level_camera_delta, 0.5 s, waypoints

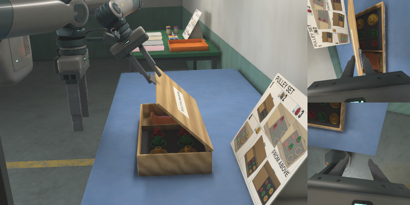R -194 321 808, 0 100 1, 2 1 -100, 77. L -13 320 1183, 55 84 0, -84 55 -1, 29. Base. Camera 1379, -1 33 94, 100 4 0

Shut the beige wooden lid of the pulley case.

R500500500499499500500 L460550500500500492499 B501500500
